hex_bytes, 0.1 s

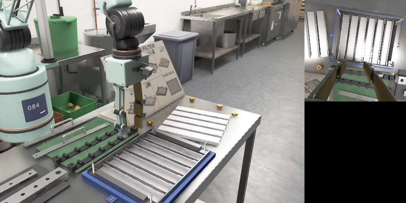R -73 457 825, 2 100 -1, -60 0 -80, 67. Base. Camera 1422, 0 41 91, 100 0 0

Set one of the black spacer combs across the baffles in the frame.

7258A98118008008009E3800800800
